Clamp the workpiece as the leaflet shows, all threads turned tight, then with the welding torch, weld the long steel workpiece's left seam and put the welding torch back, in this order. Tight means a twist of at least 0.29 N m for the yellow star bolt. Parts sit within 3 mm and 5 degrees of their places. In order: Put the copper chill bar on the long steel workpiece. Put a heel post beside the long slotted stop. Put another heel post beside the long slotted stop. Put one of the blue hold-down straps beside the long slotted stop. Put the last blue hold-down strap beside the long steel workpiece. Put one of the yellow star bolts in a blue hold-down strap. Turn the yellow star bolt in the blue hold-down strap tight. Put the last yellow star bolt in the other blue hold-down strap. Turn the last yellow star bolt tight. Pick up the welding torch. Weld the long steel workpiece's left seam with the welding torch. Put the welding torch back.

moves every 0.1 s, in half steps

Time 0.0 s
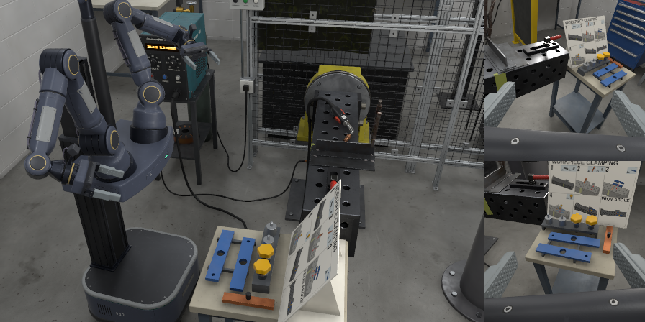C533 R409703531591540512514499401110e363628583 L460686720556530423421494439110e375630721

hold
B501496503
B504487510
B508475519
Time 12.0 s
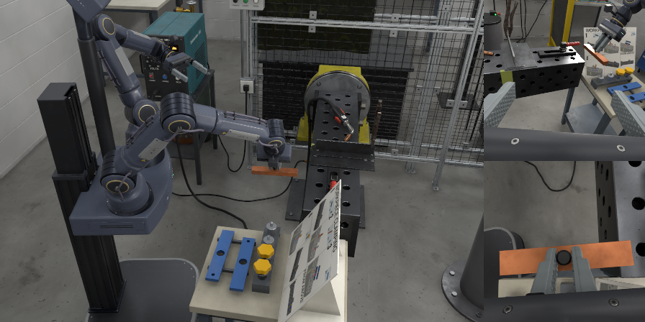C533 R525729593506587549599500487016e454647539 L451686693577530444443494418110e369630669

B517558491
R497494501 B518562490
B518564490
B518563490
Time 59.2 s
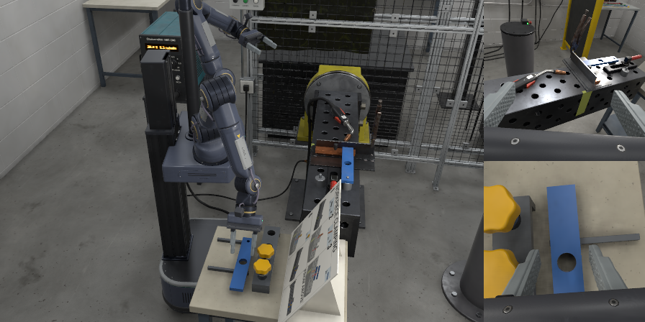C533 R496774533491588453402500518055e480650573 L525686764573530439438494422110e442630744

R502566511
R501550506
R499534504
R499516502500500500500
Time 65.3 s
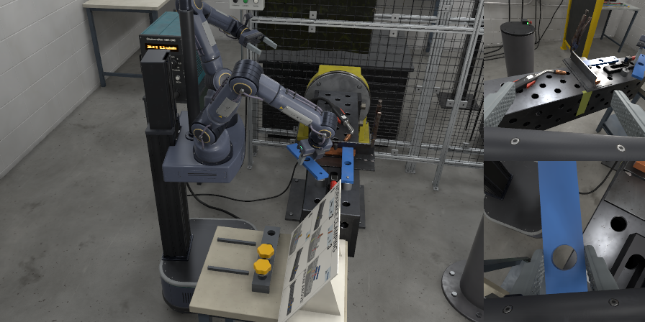C533 R556739618483589543593501536044e501644591 L526686764573530439438494422110e442630744

R541494551502538501500e510502507
R541492551501538498500
R539492550501536498500
R539492550500536500500
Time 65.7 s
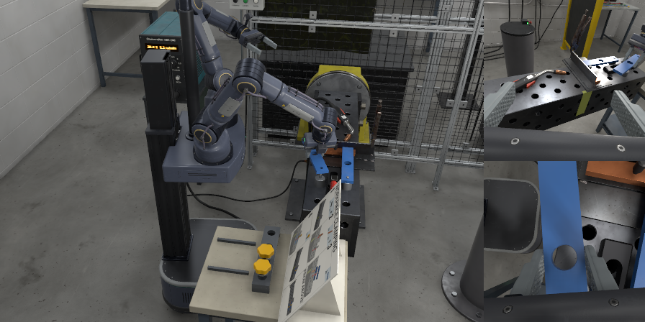C533 R565739629495589546600501509044e503644593 L526686764573530439438494422110e442630744

R540496548500536500500
R536514543501534498500
R531532537501528498500
R517540521503518499500
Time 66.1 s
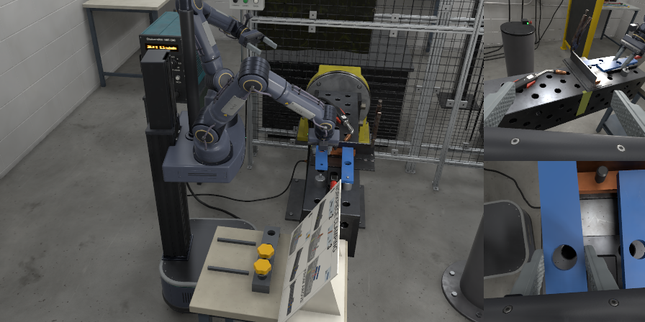C533 R573743638507589546599501485044e508645597 L525686764573530439438494422110e442630744

R507536507
R498520499500502500500
R497504498
hold
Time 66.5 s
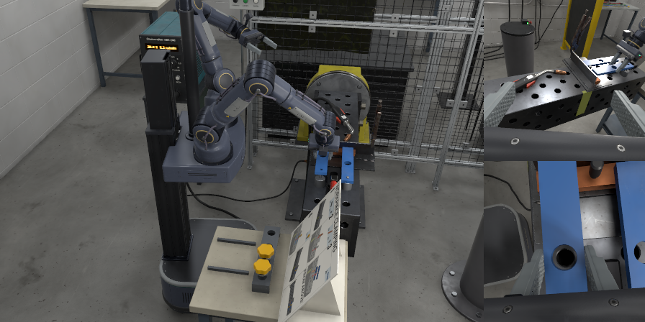C533 R574749639508589546598501481044e511647597 L526686764573530439438494422110e442630744

hold
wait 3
R496494499
hold
hold
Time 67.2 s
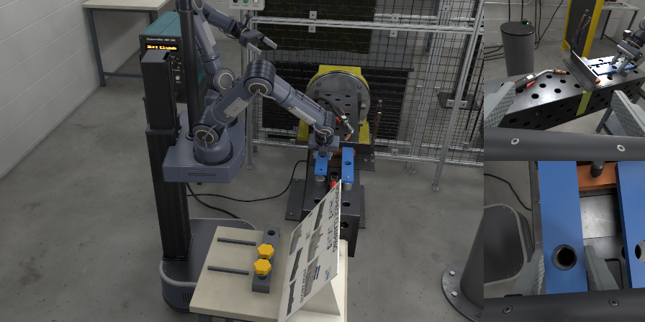C533 R574749639508589546598501481044e511647597 L526686764573530439438494422110e442630744

hold
R497500498501500498500
R498506496
R497512498503500499500
R498512499
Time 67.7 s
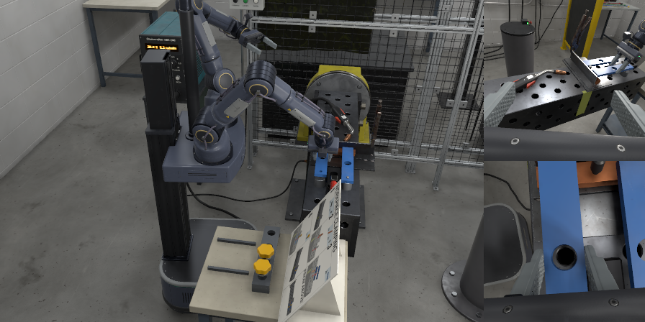C533 R574751639509588546598500481044e512648596 L525686764573530439438494422110e442630744

R497516501
R498514499
hold
hold
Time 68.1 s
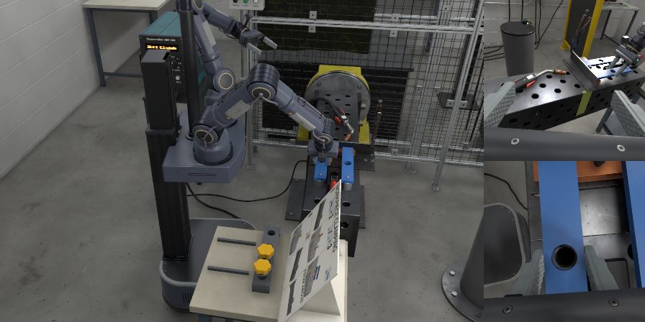C533 R574755639508588546598500481044e514650595 L526686764573530439438494422110e442630744

R497494501
hold
R499498502500500500514
hold
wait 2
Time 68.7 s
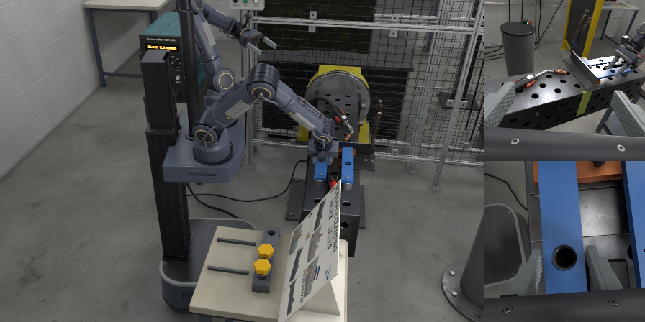C533 R574755639509588546598500481056e514650595 L525686764573530439438494422110e442630744

hold
hold
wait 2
R496482499498492499508
R495462497495482497500
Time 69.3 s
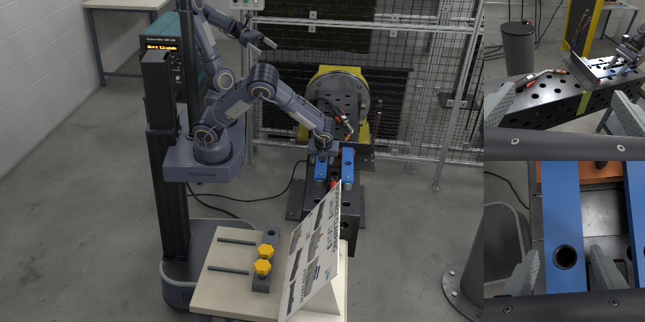C533 R573754639508588546599500483058e513649596 L526686764573530439438494422110e442630744

R491448492492472494500
R486448486492466494500
R475462472492464494500
R469478460490464493500
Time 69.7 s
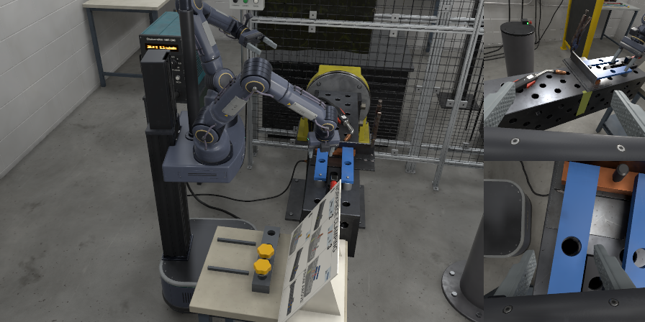C533 R570744634501591541599495509066e508645597 L525686764573530439438494422110e442630744

R463490451490462493500
R461494450490462493500
R461496450489464495500e474494485
R461494450489464495500
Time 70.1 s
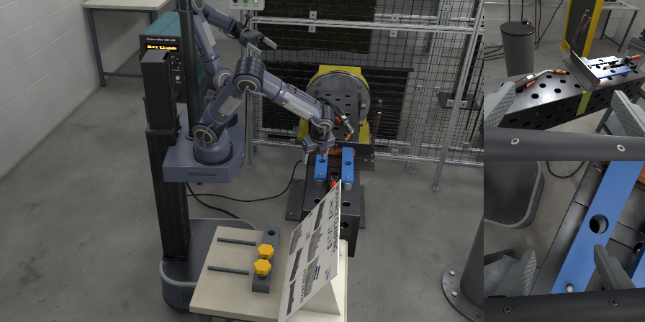C533 R563743626496594535594493532066e503643594 L525686764573530439438494422110e442630744

R462496449489462495500
R462496449491462496500
R462494449492464494500
R462494449490464493500
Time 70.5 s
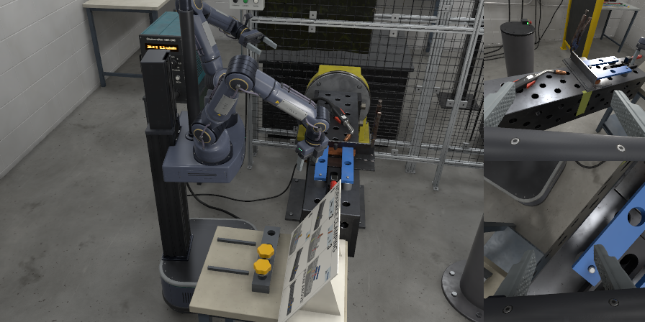C533 R556742615491596527582492556066e497641592 L525686764573530439438494422110e442630744

R463494451490462493500
R463496451489464495500
R464496450489464495500
R465494448489464495500
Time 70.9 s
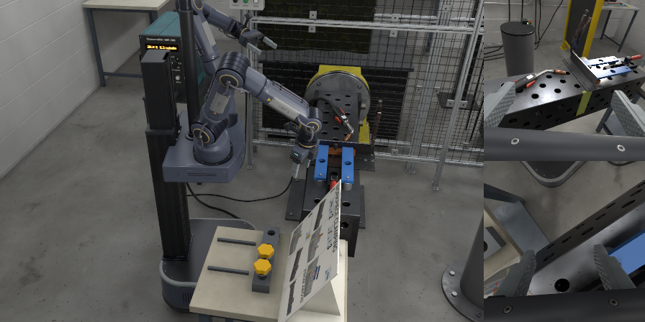C533 R547742603490598515561494579066e491639593 L525686764573530439438494422110e442630744

R464494450489464495500
R465494451490464493500
R465496448492462494500
R468498447493462496500
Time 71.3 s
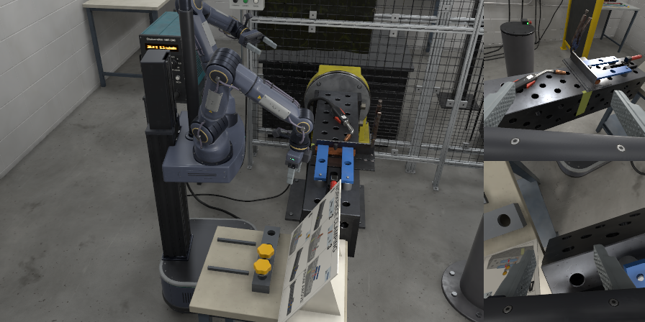C533 R540741592491599506538498593066e484636594 L525686764573530439438494422110e442630744

R470504447493462496500
R472506448496462495500
R475508447498462496500
R476510449499462497500
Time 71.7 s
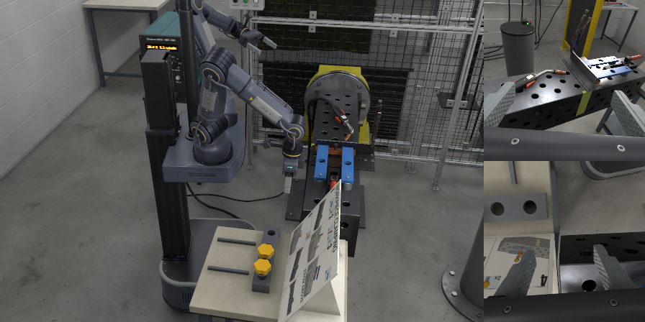C533 R535742583493600502514499599066e479635594 L525686764573530439438494422110e442630744

R478512447499462497500
R478514447501462498500
R478514447501462498500
R479512445499460497500
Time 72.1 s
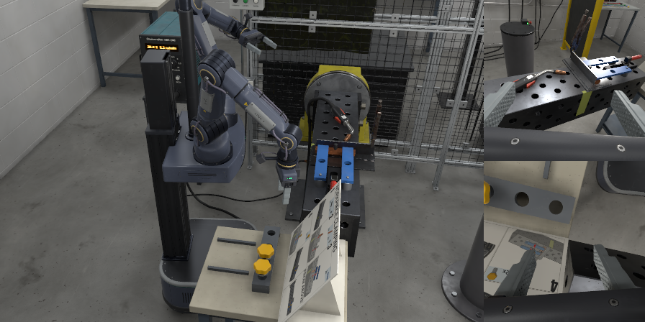C533 R530745570494600501483498599066e478636592 L525686764573530439438494422110e442630744

R478512447499460497500
R478512450501462498500
R479512448501462498500
R479512448499462497500
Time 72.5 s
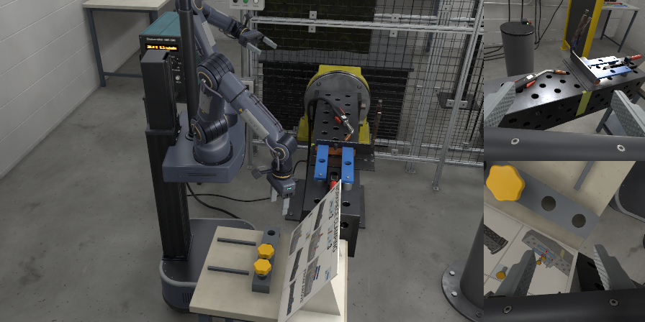C533 R526748559496600500456498590066e477638589 L525686764573530439438494422110e442630744

R478512447499462497500
R476512449499462497500
R478512450499462497500
R478512450501462498500e489516473
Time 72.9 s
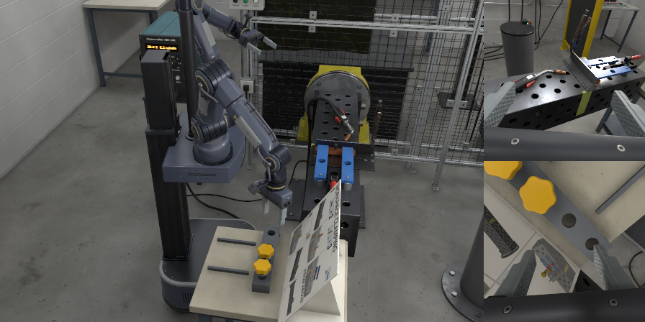C533 R521751548498600500433499574066e477640585 L525686764573530439438494422110e442630744

R479512448501462498500
R478514447499460497500
R480512451499462497500
R480510454499466497500
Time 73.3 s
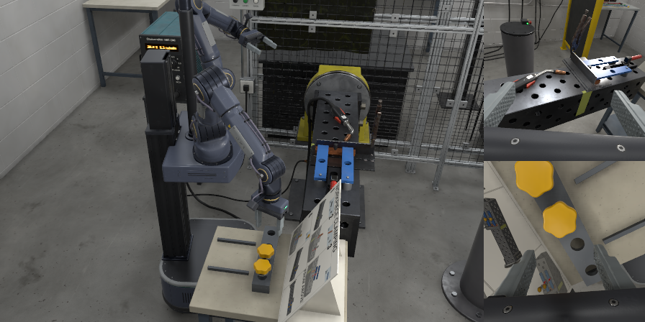C533 R517754537499600500415500553066e474644579 L525686764573530439438494422110e442630744

R482508462501472498500
R488506475501482498500
R493502488500490500500
hold
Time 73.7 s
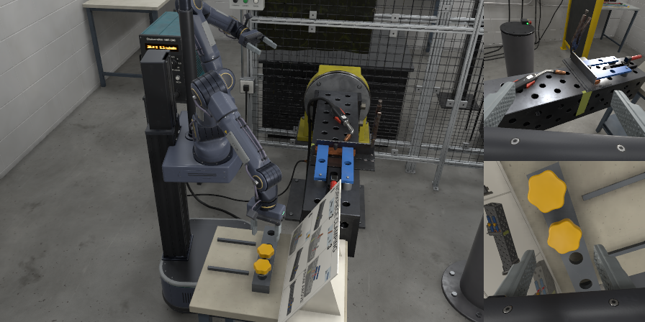C533 R515755532500600501410500543066e473647576 L525686763573530439438494422110e442630744

hold
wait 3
R502498501
hold
R501500503
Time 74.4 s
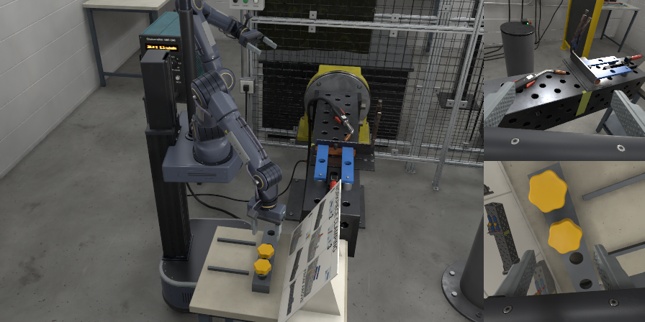C533 R515755532500600500410500543066e473647576 L525686763573530439438494422110e442630744

hold
hold
R499518502
R501542503
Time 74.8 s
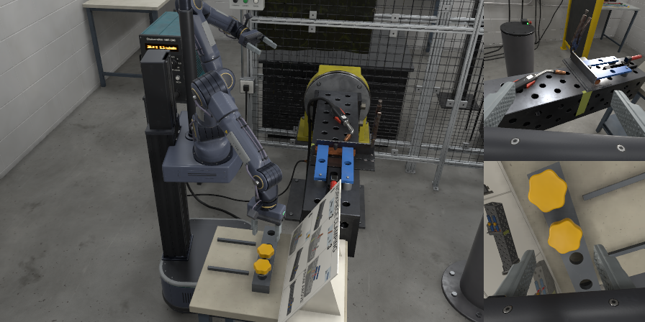C533 R515755533500600500410500543066e474647576 L525686764573530439438494422110e442630744

R501566503500502500500
R499572502
R499564502
R499546502498500499500
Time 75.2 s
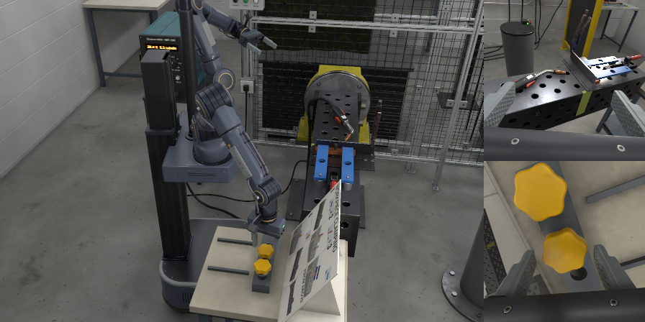C533 R515769533500600500410500543066e477654569 L525686763573530439438494422110e442630744

R499522502
R499506502
hold
hold
R500498500500500500460
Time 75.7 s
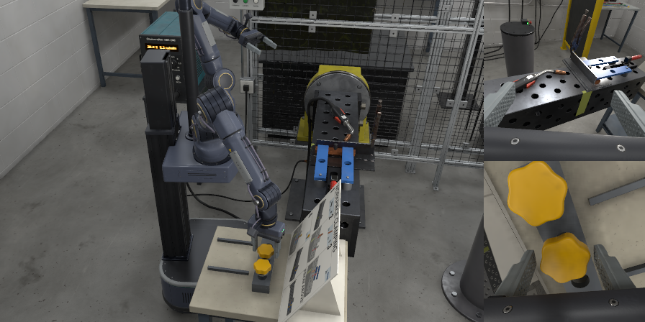C533 R515773533500600500410500543066e478656568 L525686763573530439438494422110e442630744

R499498502500500500460
R499498502500500500460
R499498502500500500460
R500498500500500500460
R500498500500500500490
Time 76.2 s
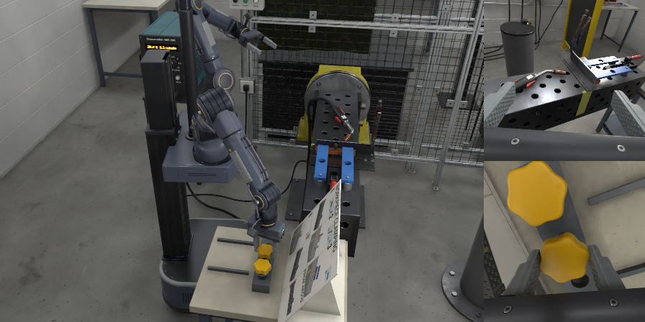C533 R515773533500600500410500543053e478656568 L525686763573530439438494422110e442630744

R500498500500500500490
R499498502500500500490
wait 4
R500476500
R500454500
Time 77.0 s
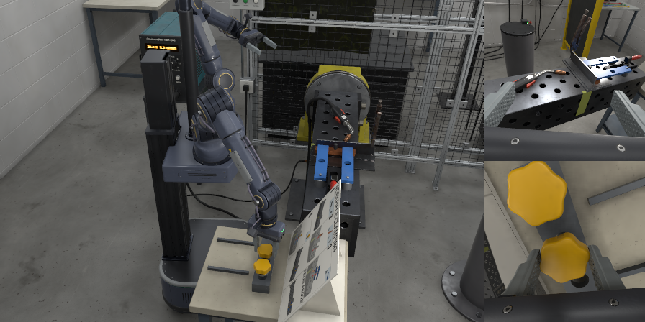C533 R515772533500600500410500543053e477655569 L525686763573530439438494422110e442630744

R500438500498498499500
R499436504500492500500
R503428507500480500500
R508424513500470500500
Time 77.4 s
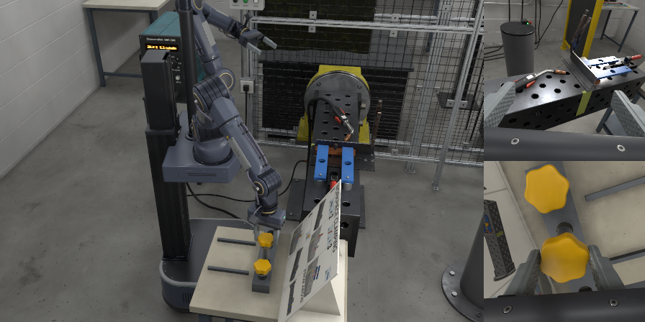C533 R516759533500600500407500537053e474648575 L525686763573530439438494422110e442630744

R520426525500464500500
R531434540500460500500
R542442552500460500500
R545444559500460500500
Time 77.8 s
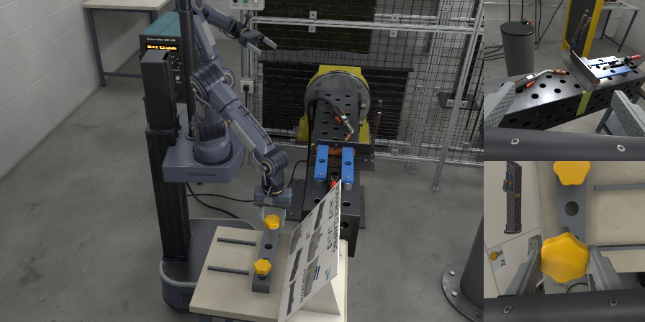C533 R520747539500600500401500514053e473642582 L525686763573530439438494422110e442630744

R549446561500460500500
R549448561500460500500
R547448560500462500500
R549448561501462498500
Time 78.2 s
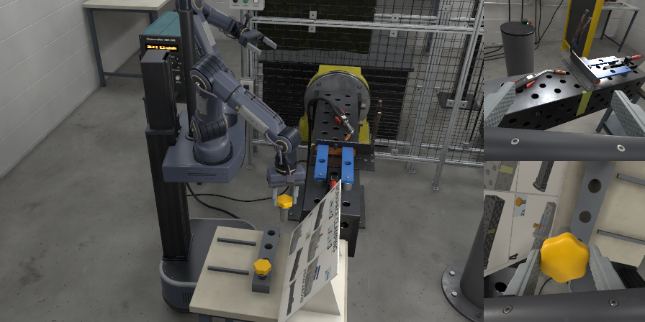C533 R532735553500600500402500482053e473638587 L525686763573530439438494422110e442630744

R549452561501462498500
R549458561500462500500
R550464562500460500500
R551468565500460500500
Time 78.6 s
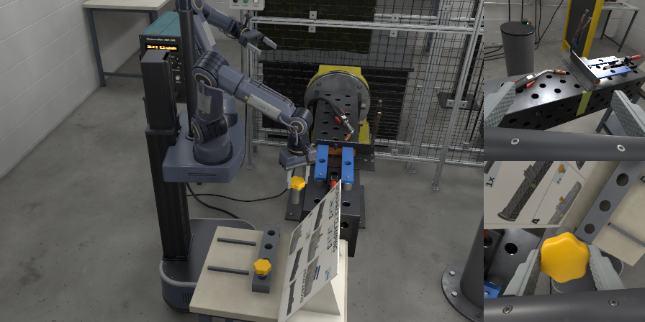C533 R542726565500600500411500455053e474637589 L525686764573530439438494422110e442630744

R552474566500462500500
R552480566500462500500
R555484570501460498500e532518480
R555490570500462500500
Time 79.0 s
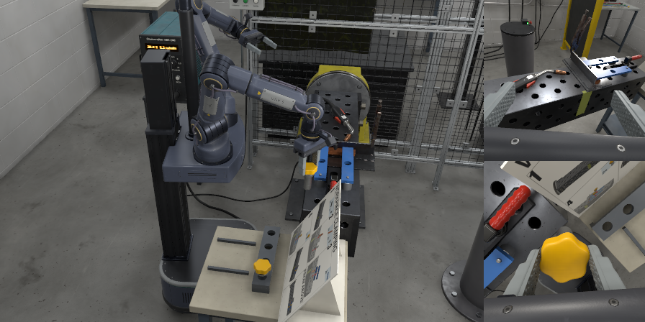C533 R554722579500600500427500432053e480639587 L525686764573530439438494422110e442630744

R556494571500462500500
R558496572501460498500
R555496570501460498500
R556496571500460500500
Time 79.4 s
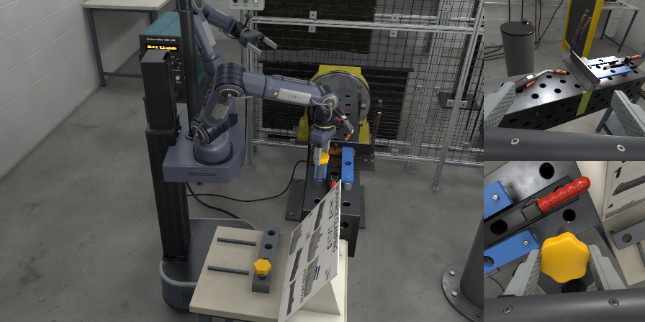C533 R564722592500600500446500416053e490644584 L525686764573530439438494422110e442630744

R556498571500462500500
R556498571500462500500
R556498571501460498500
R555496572501460498500
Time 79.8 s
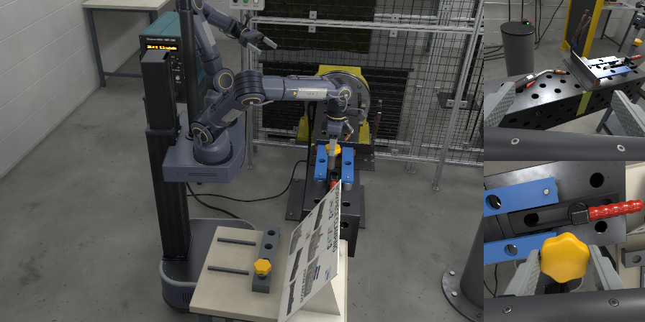C533 R578722609500600500476500403053e505650585 L525686764573530439438494422110e442630744

R555496570501462498500
R558496572500462500500
R555498570500462500500
R553502569501462498500
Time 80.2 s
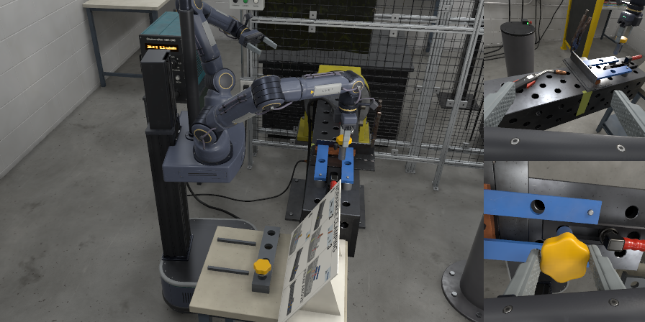C533 R590722623499600500504500400053e519657592 L526686764573530439438494422110e442630744

R547520560499466497500
R537540549498474499500
R520548528500484500500
R506540509
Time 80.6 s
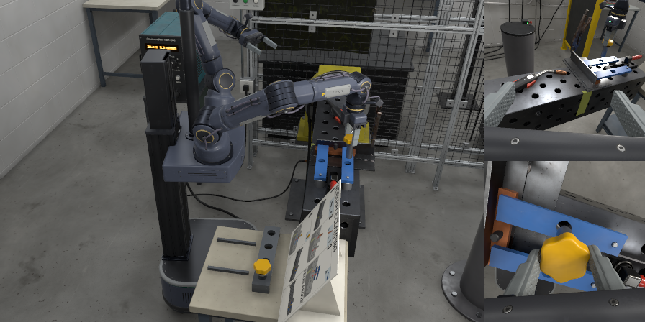C533 R598729634499600500523500403053e529664598 L526686764573530439438494422110e442630744

R498522499
R496506499
hold
hold
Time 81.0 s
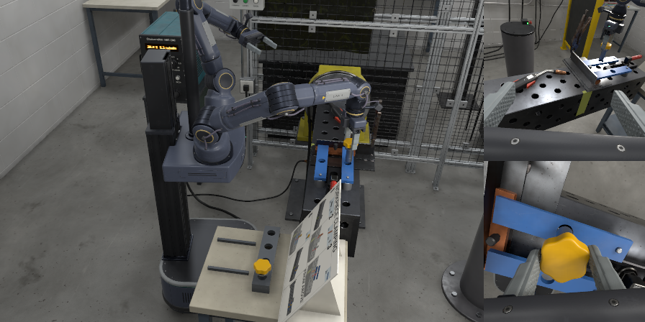C533 R598732634500600500523500403053e529665597 L525686764573530439438494422110e442630744

hold
hold
R498496499
R497496498
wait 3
R498508499
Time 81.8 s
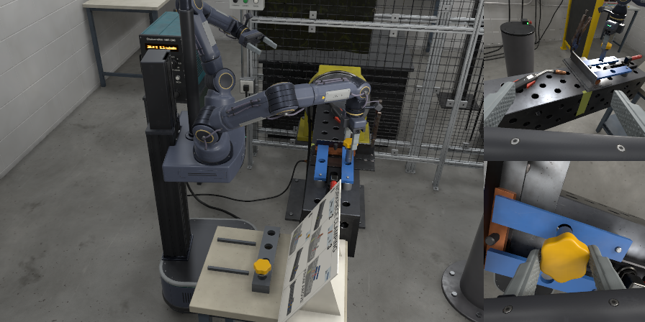C533 R598732633500600500523500403053e529665597 L525686764573530439438494422110e442630744

R496520499
R496532499e505518489
R497536501
R498542499
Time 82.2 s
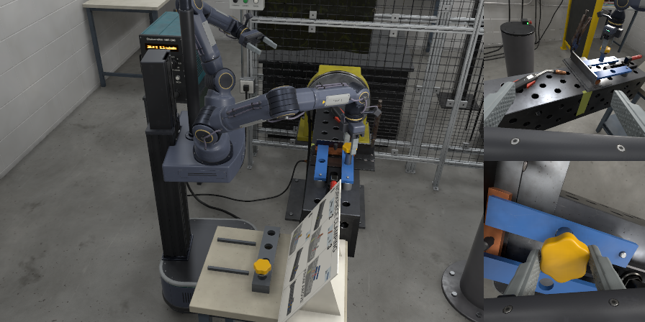C533 R598739633500600500523500403053e530668596 L525686764573530439438494422110e442630744

R498540499
R498532499
R497520501
R498508499
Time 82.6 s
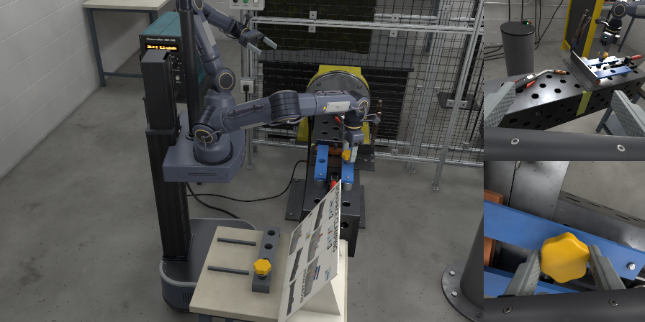C533 R598746633500600500523500403053e532671595 L525686764573530439438494422110e442630744

R498502499
R498500499
hold
R498500499500508500500
R498500499500546500500
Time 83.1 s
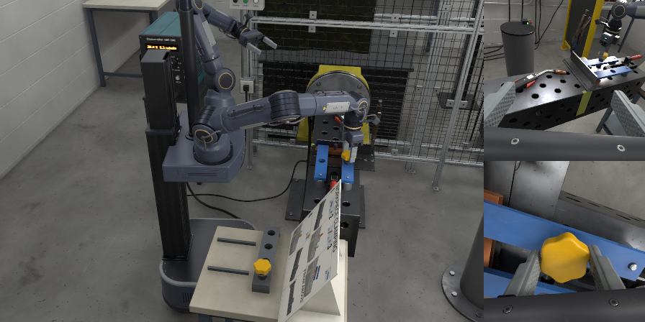C533 R598746633500600500523500403053e532671595 L525686764573530439438494422110e442630744

R498500499500588500500
R498500499500612500500
R498500499500614500500
R498500499500616500500e498486513
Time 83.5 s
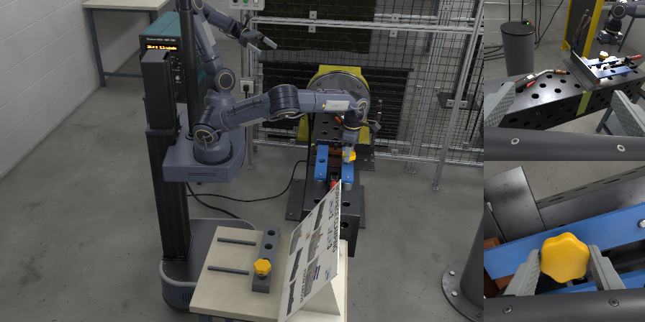C533 R598746633500600500461500408053e531667598 L525686764573530439438494422110e442630744

R498500499500616500500
R499500497500618500500
R499500497500614500500
R499500497500616500500
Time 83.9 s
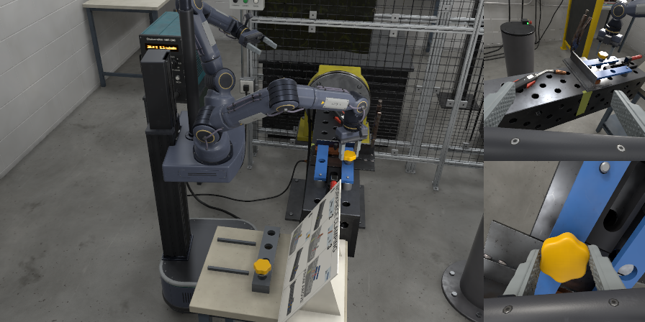C533 R598746634500600500406500466053e530664602 L525686764573530439438494422110e442630744

R497500498500616500500
R497500498500616500500
R497500498500616500500e499490516
R497500498500616500500
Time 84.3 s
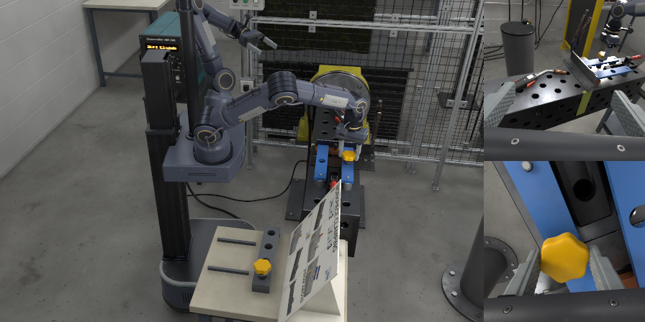C533 R598747633500600500417500556053e530660606 L526686764573530439438494422110e442630744

R497500498502614501500
R497500498502614501500
R497500498502618501500
R497500498502616501500
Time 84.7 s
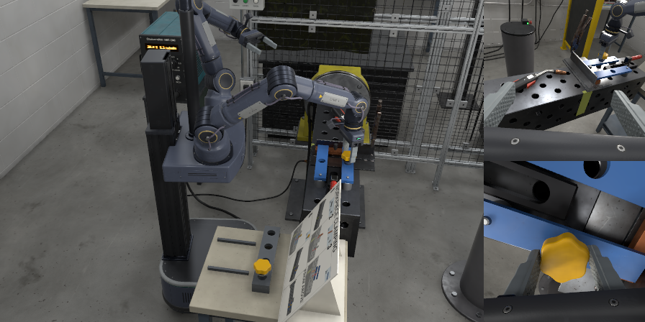C533 R598747633500600500486500599053e529657611 L525686764573530439438494422110e442630744

R496500499502614501500
R496500499502614501500
R496500499502616501500
R496500499503614499500
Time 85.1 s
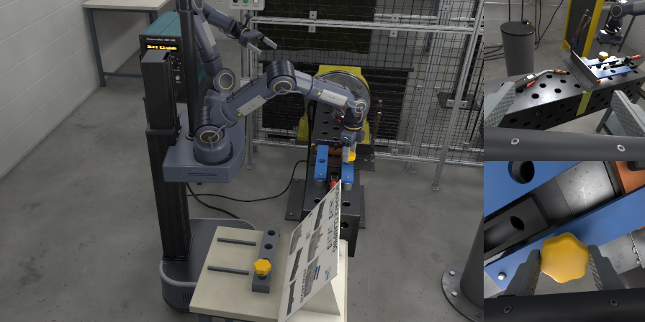C533 R598747633500600500555500584053e529655617 L526686764573530439438494422110e442630744

R496500499501618498500
R497500501501616498500e500494522
R497500501501616498500
R497500501501616498500
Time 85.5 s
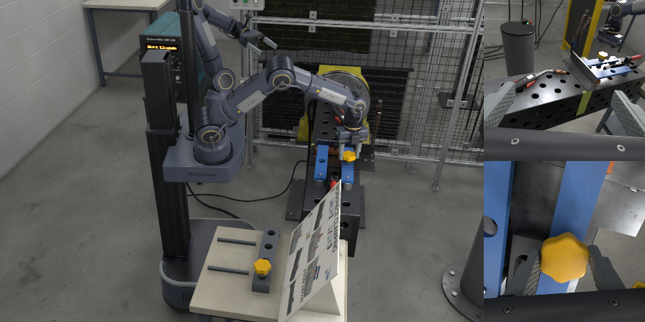C533 R598747633500600500600500505053e529653622 L525686764573530439438494422110e442630744

R497500501500616500500
R497500501500618500500
R497500501500618500500
R498500499500616500500
